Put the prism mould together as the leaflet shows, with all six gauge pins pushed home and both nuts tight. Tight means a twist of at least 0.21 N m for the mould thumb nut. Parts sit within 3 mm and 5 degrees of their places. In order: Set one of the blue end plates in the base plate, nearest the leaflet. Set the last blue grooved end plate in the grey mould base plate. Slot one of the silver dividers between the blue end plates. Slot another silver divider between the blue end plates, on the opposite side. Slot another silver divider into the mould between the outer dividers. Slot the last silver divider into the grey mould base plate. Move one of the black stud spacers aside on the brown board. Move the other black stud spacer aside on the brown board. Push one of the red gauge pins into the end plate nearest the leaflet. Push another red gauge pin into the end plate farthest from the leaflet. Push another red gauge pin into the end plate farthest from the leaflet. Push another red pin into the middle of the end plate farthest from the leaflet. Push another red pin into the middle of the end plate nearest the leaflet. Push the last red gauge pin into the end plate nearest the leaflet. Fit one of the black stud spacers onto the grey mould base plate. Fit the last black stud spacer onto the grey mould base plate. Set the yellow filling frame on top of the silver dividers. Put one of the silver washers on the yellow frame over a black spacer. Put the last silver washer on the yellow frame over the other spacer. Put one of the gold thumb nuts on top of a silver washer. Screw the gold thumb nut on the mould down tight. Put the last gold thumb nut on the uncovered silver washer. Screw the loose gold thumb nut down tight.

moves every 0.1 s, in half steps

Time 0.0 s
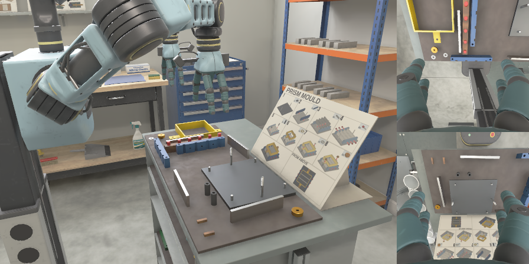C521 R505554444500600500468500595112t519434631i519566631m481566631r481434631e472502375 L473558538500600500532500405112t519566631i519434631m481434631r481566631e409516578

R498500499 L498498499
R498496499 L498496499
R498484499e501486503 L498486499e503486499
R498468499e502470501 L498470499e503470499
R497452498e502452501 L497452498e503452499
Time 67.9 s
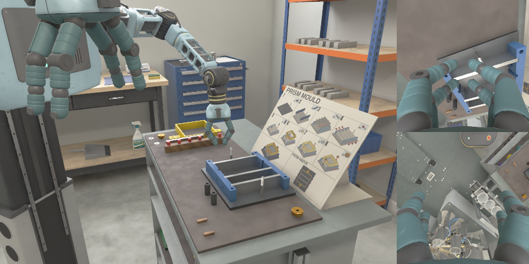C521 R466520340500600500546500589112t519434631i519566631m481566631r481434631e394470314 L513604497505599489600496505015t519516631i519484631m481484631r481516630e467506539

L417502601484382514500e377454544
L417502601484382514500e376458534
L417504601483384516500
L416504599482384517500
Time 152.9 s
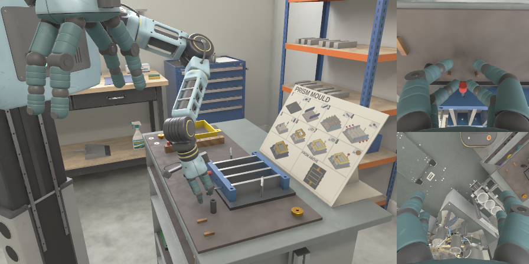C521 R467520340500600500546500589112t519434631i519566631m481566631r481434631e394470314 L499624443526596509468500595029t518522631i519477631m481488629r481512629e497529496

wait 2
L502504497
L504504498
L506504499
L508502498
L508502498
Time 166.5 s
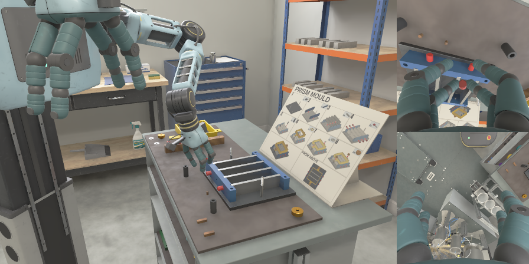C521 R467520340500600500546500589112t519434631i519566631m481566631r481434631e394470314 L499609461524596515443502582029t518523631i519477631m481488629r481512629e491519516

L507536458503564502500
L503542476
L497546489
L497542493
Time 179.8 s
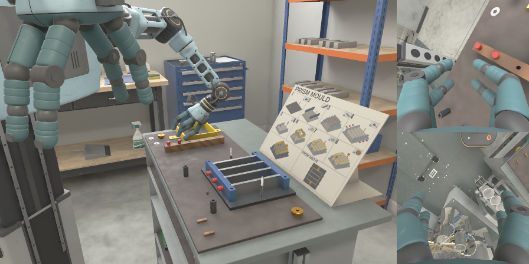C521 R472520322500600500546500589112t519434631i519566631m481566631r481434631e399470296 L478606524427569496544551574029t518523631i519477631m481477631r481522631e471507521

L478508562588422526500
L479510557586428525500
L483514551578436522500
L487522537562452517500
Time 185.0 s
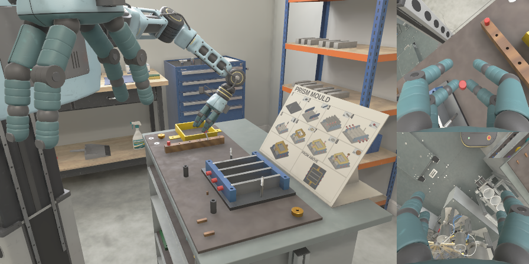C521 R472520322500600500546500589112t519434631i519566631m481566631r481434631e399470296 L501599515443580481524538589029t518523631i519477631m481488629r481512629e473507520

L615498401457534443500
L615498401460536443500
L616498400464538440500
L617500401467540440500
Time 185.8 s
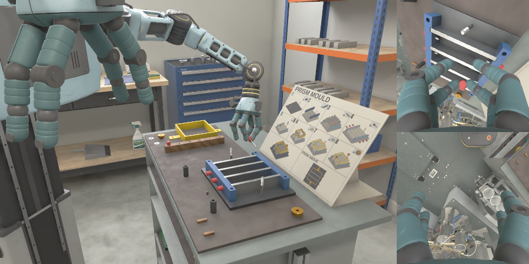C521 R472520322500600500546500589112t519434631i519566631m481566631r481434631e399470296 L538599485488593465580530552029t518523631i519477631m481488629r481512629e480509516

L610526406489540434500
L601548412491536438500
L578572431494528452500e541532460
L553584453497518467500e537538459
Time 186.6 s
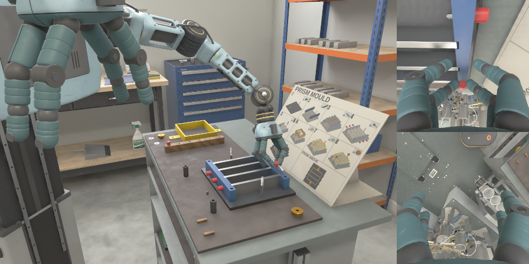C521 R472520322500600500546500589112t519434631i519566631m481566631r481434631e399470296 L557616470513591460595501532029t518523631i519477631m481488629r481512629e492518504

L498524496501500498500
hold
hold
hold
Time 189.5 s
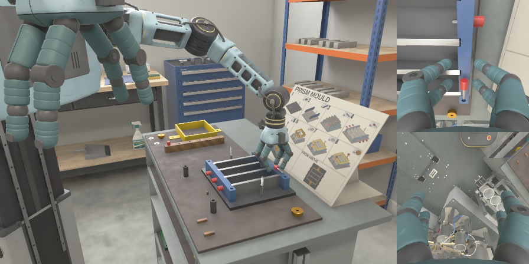C521 R472520322500600500546500589112t519434631i519566631m481566631r481434631e399470296 L556616469498600502595501532033t518524631i519475631m481476631r481524631e500516492

L504490490559500518500
L504492490552500515500
L502494492539500512500
L501498494527500510500
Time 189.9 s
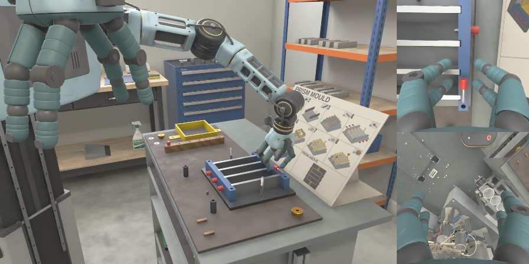C521 R472520322500600500546500589112t519434631i519566631m481566631r481434631e399470296 L556614469490596527595500532033t518524631i519475631m481476631r481524631e506517479

hold
L500502496508500502500
hold
hold
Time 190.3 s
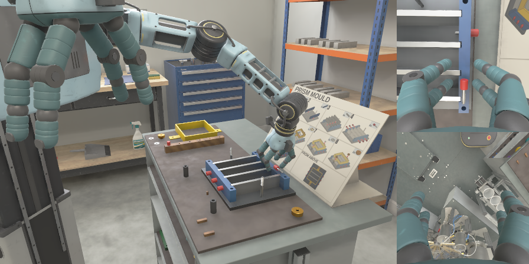C521 R472520322500600500546500589112t519434631i519566631m481566631r481434631e399470296 L556614469489594532595500532033t518524631i519475631m481476631r481524631e507519475

hold
hold
hold
L504504498
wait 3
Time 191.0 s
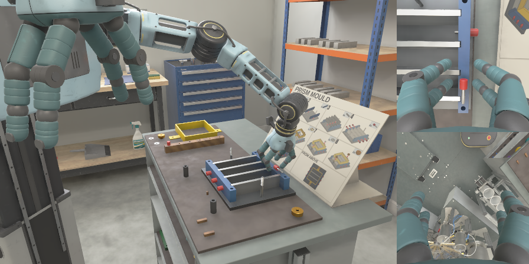C521 R472520322500600500546500589112t519434631i519566631m481566631r481434631e399470296 L557614469489594532595500532033t518524631i519475631m481476631r481524631e507519475

hold
L502502501
L503502502503500499500
L503502502
hold
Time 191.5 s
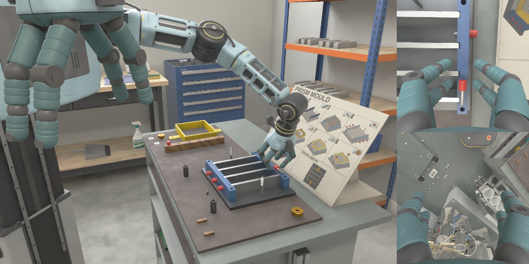C521 R472520322500600500546500589112t519434631i519566631m481566631r481434631e399470296 L557614470489594533595500532033t518524631i519475631m481476631r481524631e507519475

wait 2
Lt500498500i500502500m500506502r500493501
Lm500513497r500487497
Lm500514497r500487497
Lm500514495r500486496
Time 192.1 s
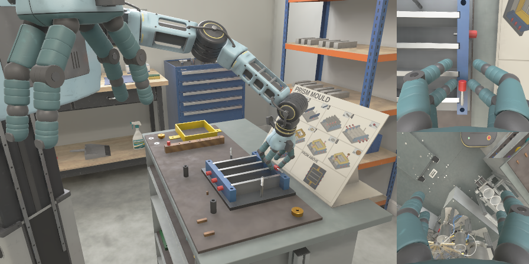C521 R472520322500600500546500589112t519434631i519566631m481566631r481434631e399470296 L557614470489594533595500532029t518522631i519477631m481485630r481514629e507519475

Lm500512496r500488496
Lm500513494r500487495
Lm500514494r500487494
hold
Lm500513494
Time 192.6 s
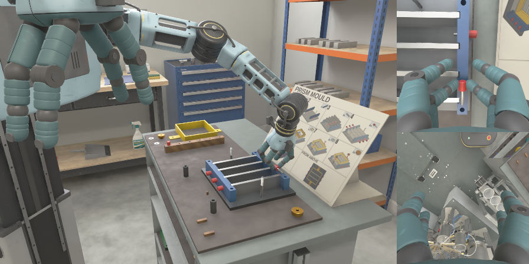C521 R472520322500600500546500589112t519434631i519566631m481566631r481434631e399470296 L557614470489594533595500532029t518522631i519477631m481487629r481512629e507519475

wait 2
L504492500497510501500
L508482502497520501500
L515478507493542500500
L519484512490560501500
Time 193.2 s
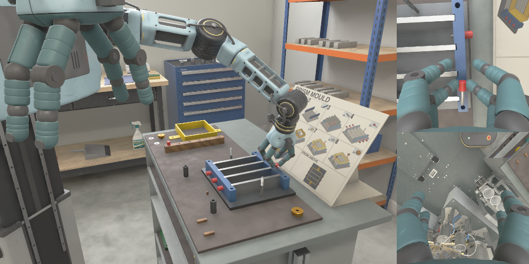C521 R472520322500600500546500589112t519434631i519566631m481566631r481434631e399470296 L558612471492594532597500523029t518522631i519477631m481487629r481512629e506517477

L526490516487580502500
L530496521487594502500
L533500523488602500500
L533502523492604498500
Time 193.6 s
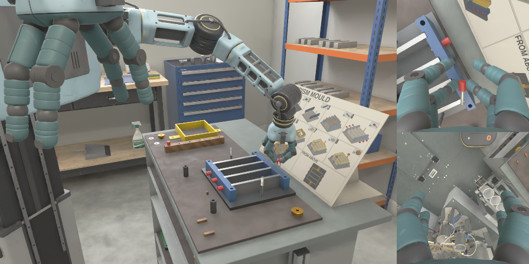C521 R472520322500600500546500589112t519434631i519566631m481566631r481434631e399470296 L562610474505596526597501476029t518522631i519477631m481487629r481512629e504514485

L533504523498606496500
L531504522502606492500
L532504520506604490500
L530506521509598489500
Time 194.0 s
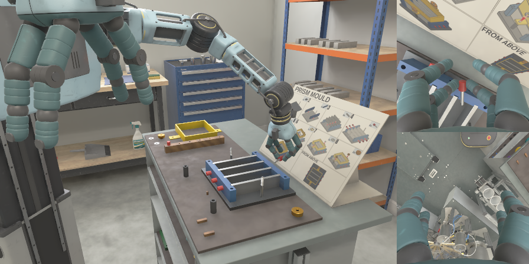C521 R472520322500600500546500589112t519434631i519566631m481566631r481434631e399470296 L568611477521596518568499427029t518522631i519477631m481487629r481512629e501513492

L526512516509582489500
L520520513508564491500
L514532508504540493500
L508542502
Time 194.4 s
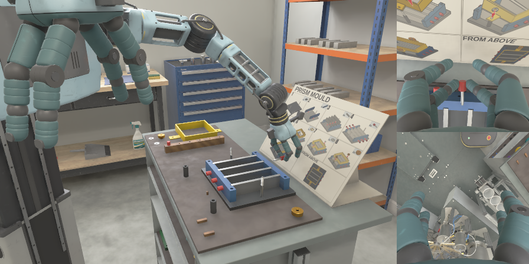C521 R472520322500600500546500589112t519434631i519566631m481566631r481434631e399470296 L572613480532594512534500406029t518522631i519477631m481487629r481512629e499514494

L503548499
L499546497
L500532496
L498518496
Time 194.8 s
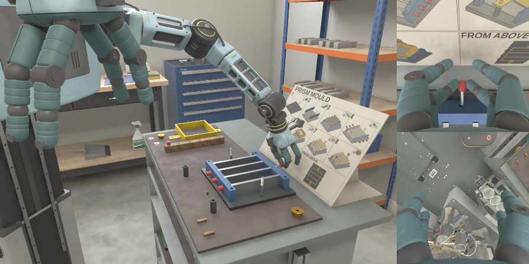C521 R472520322500600500546500589112t519434631i519566631m481566631r481434631e399470296 L572620480533594510531500405029t518522631i519477631m481487629r481512629e500518491

hold
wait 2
L500502496
L499502497
L497502498502500501500
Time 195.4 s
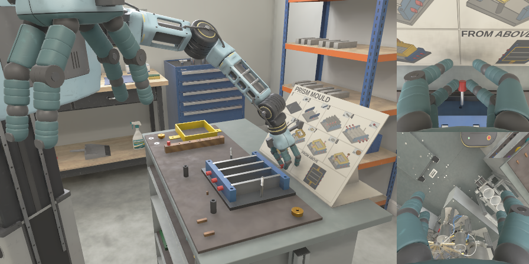C521 R472520322500600500546500589112t519434631i519566631m481566631r481434631e399470296 L572621480533594511531500405029t518522631i519477631m481487629r481512629e501518491

hold
hold
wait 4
L498502496
hold
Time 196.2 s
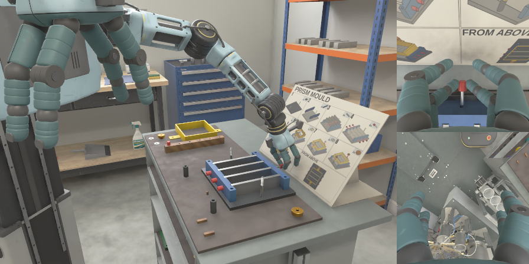C521 R472520322500600500546500589112t519434631i519566631m481566631r481434631e399470296 L571621480533594511531500405029t518522631i519477631m481487629r481512629e500518491

hold
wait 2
L498502496499498502500
L495502497
hold
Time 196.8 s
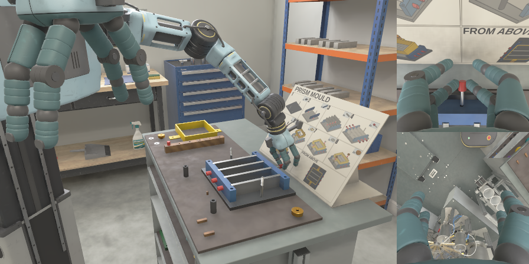C521 R472520322500600500546500589112t519434631i519566631m481566631r481434631e399470296 L571621480532594511532500405029t518522631i519477631m481487629r481512629e500518491

L493502496
hold
L494502494
L494502494
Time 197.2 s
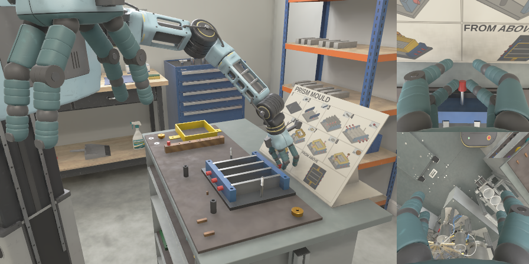C521 R472520322500600500546500589112t519434631i519566631m481566631r481434631e399470296 L570621480532594511532500405029t518522631i519477631m481487629r481512629e500518492

L493502496
hold
hold
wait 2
L497502493501500503500
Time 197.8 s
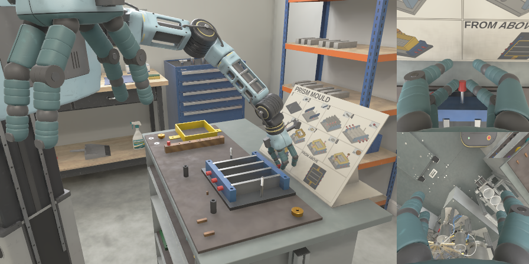C521 R472520322500600500546500589112t519434631i519566631m481566631r481434631e399470296 L569621480532594511532500405029t518522631i519477631m481487629r481512629e500518493

L493502493499500506500
L491504492498502511500
L490504494497502512500
L490504494496502514500
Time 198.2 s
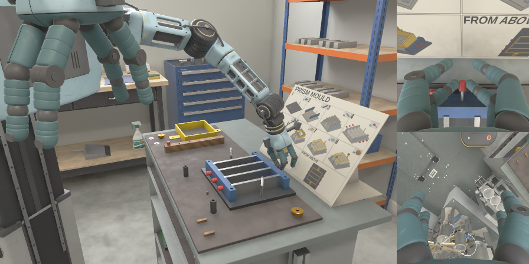C521 R472520322500600500546500589112t519434631i519566631m481566631r481434631e399470296 L568621480528595510532500405029t518522631i519477631m481487629r481512629e500518492

L490504494495500516500
L491504492495500516500
L491504492494500517500
L491504492494500517500
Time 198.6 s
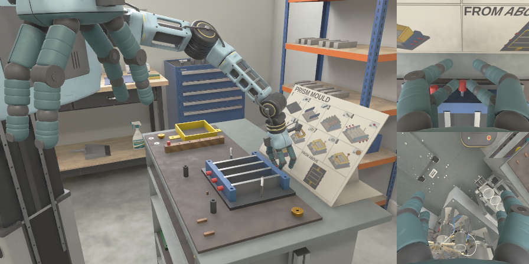C521 R472520322500600500546500589112t519434631i519566631m481566631r481434631e399470296 L567621479520598507532500405029t518522631i519477631m481487629r481512629e500519491

L490504494494500517500
L490504494495500516500
L491502492495500516500
L491504492495500516500
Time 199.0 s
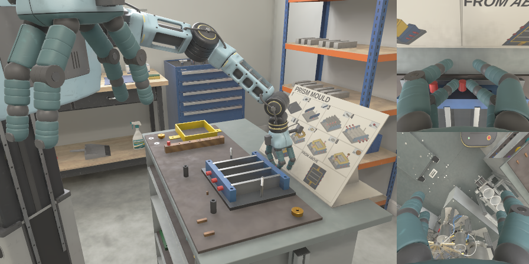C521 R472520322500600500546500589112t519434631i519566631m481566631r481434631e399470296 L565622479511599504532500405029t518522631i519477631m481487629r481512629e501520489

hold
L496502495
L498500496
hold
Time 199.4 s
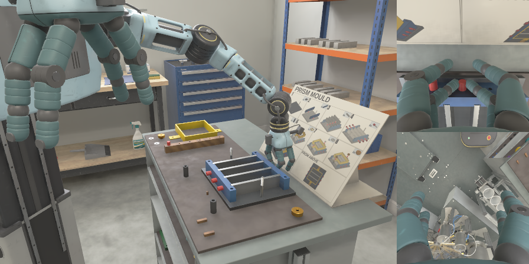C521 R472520322500600500546500589112t519434631i519566631m481566631r481434631e399470296 L564622478507600502532500405029t518522631i519477631m481487629r481512629e501521488

hold
Lm500507497r500493497
Lm500501500r500499500
Lt500502500i500498500m500498500r500502500
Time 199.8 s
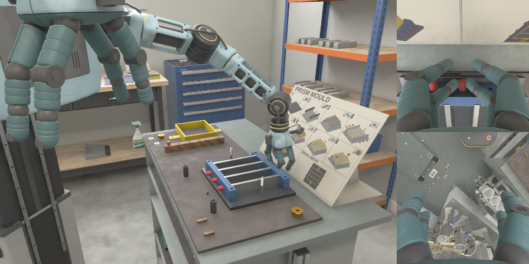C521 R472520322500600500546500589112t519434631i519566631m481566631r481434631e399470296 L564622478507600502532500405029t518522631i519477631m481487629r481512629e501521488

L499498497t500503500i500497500m500497500r500503500
L502492497t500502500i500499500
L506480499
L506458499r500501500
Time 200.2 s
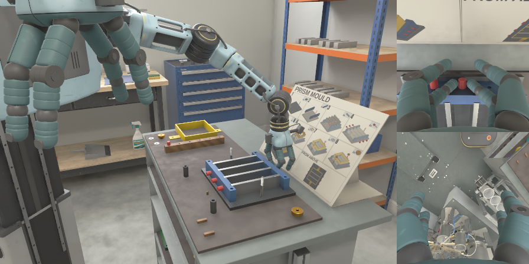C521 R472520322500600500546500589112t519434631i519566631m481566631r481434631e399470296 L564621478507600502532500405033t518525631i519476631m481484629r481515629e501521488

L500438500499498502500m500494501r500507501
L485418505499486506500m500493501r500508501
L464408516498470511500m500494501r500507501
L439420531496444518500m500496501r500504501
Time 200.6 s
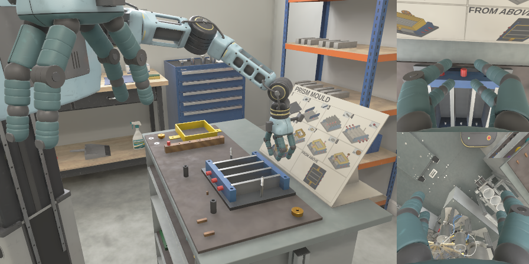C521 R472520322500600500546500589112t519434631i519566631m481566631r481434631e399470296 L564611479506600502535500406033t518525631i519476631m481479630r481521630e499514495

L414442544494422525500
L398468552493408531500
L391486555495402535500r500501500
L389496558500400538500
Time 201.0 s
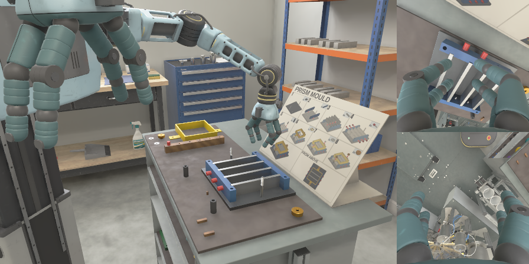C521 R472520322500600500546500589112t519434631i519566631m481566631r481434631e399470296 L548602487492600498573504432033t518525631i519476631m481476631r481523631e490510507

L387500557505400538500
L387502557511400540500
L387504557514400542500
L386504559518402544500
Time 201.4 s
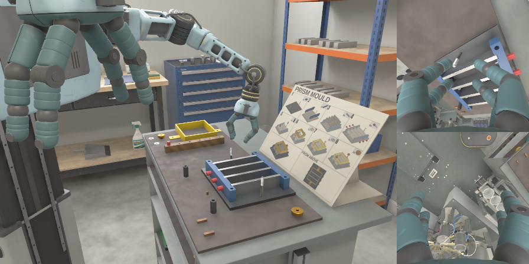C521 R472520322500600500546500589112t519434631i519566631m481566631r481434631e399470296 L530601497475596492595523480033t518525631i519476631m481476631r481524631e481509515

L386502559522404544500
L386502559528406546500
L387502557532408548500
L387504557535410550500e458500519
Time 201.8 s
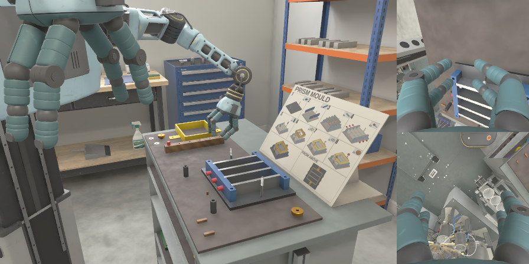C521 R472520322500600500546500589112t519434631i519566631m481566631r481434631e399470296 L512601506459590487584543533033t518525631i519476631m481476631r481524631e474508520

L387504557538412549500
L389502558542414550500
L386502559546416552500
L386502559550420552500
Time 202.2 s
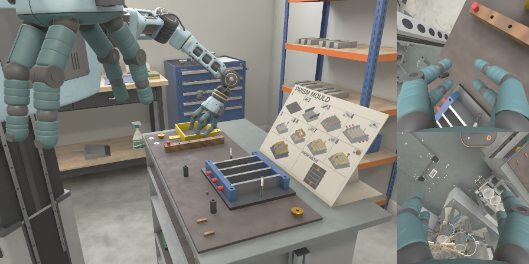C521 R472520322500600500546500589112t519434631i519566631m481566631r481434631e399470296 L494602516444580481545549575033t518525631i519476631m481476631r481524631e468507522

L387502557554422554500
L387504557558428554500
L389508554560432556500
L396522551557438552500e543514484
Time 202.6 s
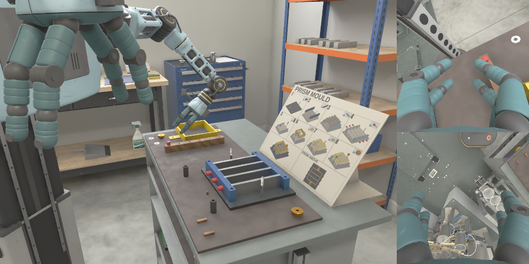C521 R472520322500600500546500589112t519434631i519566631m481566631r481434631e399470296 L476602525430568477497529596033t518525631i519476631m481476631r481524631e466506523

L410536543552448546500
L434548530538464533500
L460552515525478520500
L481538505
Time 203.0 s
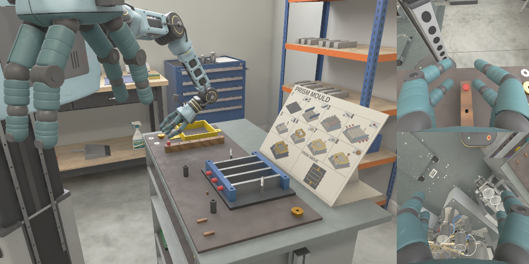C521 R472520322500600500546500589112t519434631i519566631m481566631r481434631e399470296 L463609532423557473469503595033t518525631i519476631m481476631r481524631e474511519

hold
L496506495
hold
hold
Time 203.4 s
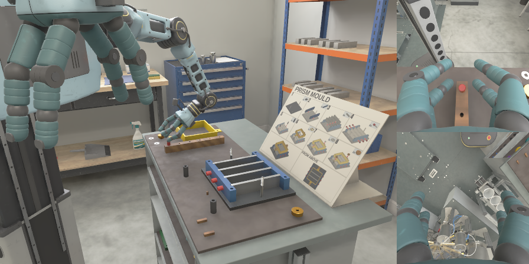C521 R472520322500600500546500589112t519434631i519566631m481566631r481434631e399470296 L462612532422557474468500595033t518525631i519476631m481476631r481524631e476514517

hold
hold
hold
L501494494
